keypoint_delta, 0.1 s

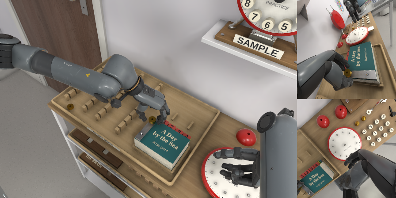R 209 559 270, -78 52 34, 48 85 -21, 45, tips 17 16 123, 26 78 125, 6 78 124, -13 40 66. L 25 626 458, -1 100 0, -100 -1 6, 33, tips 17 -22 123, 26 -71 124, 6 -71 124, -13 -40 66. Base. Camera 727, 2 75 66, 100 -2 0

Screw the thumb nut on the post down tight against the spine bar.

R500500500498497500503505498t500500500i500500500m500500500r500500500 L501500499509500479493499522t500500500i500500500m500500500r500500500 B500500500
